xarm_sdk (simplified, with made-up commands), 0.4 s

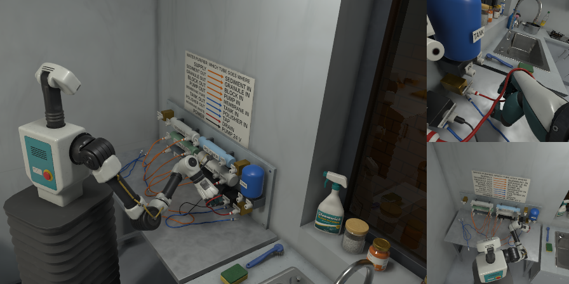R 407 -497 955, 36 -19 -91, -47 -88 0, 7, tips 17 31 106, 18 63 108, 6 43 74, -10 41 66, -21 40 60. Base. Camera -906 -1128 1970, 80 41 -44, 47 -88 5
arm.set_servo_cartesian([406.8, -497.1, 955.0, -180.0, -24.1, -28.1])
arm.set_gripper_position(65)
arm.move_thumb(17.1, 30.8, 106.3)
arm.move_index(17.9, 62.8, 108.0)
arm.move_middle(6.2, 43.4, 74.2)
arm.move_ring(-10.3, 40.7, 66.1)
arm.move_little(-20.8, 39.6, 60.1)
base.move(0.0, 0.0, 0.0)

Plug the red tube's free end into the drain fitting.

arm.set_servo_cartesian([383.2, -474.0, 979.3, -179.9, -23.8, -28.1])
arm.set_gripper_position(66)
arm.move_thumb(17.1, 30.9, 106.3)
arm.move_index(17.4, 62.8, 107.7)
arm.move_middle(6.6, 43.2, 73.9)
arm.move_ring(-10.3, 40.6, 65.9)
arm.move_little(-20.8, 39.6, 59.1)
